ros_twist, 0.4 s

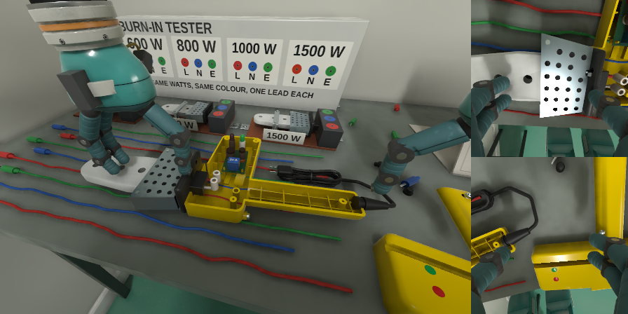R 360 -171 79, 1 1 -100, -27 -96 -1, 90, tips 0 -54 145, 12 53 147, -12 53 147. L 350 187 70, 1 -5 -100, 7 -100 5, 90, tips 0 54 145, 12 -53 147, -12 -53 147. Base. Head 14 40. Camera 190 19 244, 75 18 -64, 23 -97 0

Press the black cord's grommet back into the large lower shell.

right_twist: {linear: {x: 0.007, y: -0.009, z: -0.054}, angular: {x: 0.00, y: 0.00, z: 0.02}}
right_gripper: {position: 0.090}
right_thumb: {thumb_x: 0.000, thumb_y: 0.000, thumb_z: 0.000}
right_index: {index_x: 0.000, index_y: 0.000, index_z: 0.000}
right_middle: {middle_x: 0.000, middle_y: 0.000, middle_z: 0.000}
left_twist: {linear: {x: -0.003, y: 0.001, z: -0.004}, angular: {x: 0.00, y: 0.00, z: 0.00}}
left_gripper: {position: 0.075}
left_thumb: {thumb_x: 0.000, thumb_y: 0.000, thumb_z: 0.000}
left_index: {index_x: 0.000, index_y: 0.000, index_z: 0.000}
left_middle: {middle_x: 0.000, middle_y: 0.000, middle_z: 0.000}
cmd_vel: {linear: {x: 0.000, y: 0.000}, angular: {z: 0.000}}
head: {pan: 0.00, tilt: 0.00}
